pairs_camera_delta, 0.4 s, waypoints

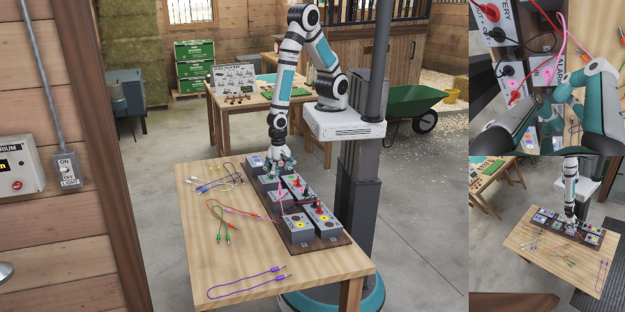R 198 87 1526, 9 93 36, -70 -20 69, 49, tips 0 28 100, 26 -8 108, 20 28 147, -20 28 147, -26 -8 108. Base. Camera 891, -5 -91 -42

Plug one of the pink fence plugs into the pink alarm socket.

position x=-1 y=-2 z=-1 rotation rx=+3.4 ry=-2.4 rz=+1.0 grip=-1 thumb thumb_x=+0 thumb_y=+0 thumb_z=+0 index index_x=+0 index_y=+0 index_z=+0 middle middle_x=+0 middle_y=-1 middle_z=+0 ring ring_x=+0 ring_y=-1 ring_z=+0 little little_x=+0 little_y=+0 little_z=+0
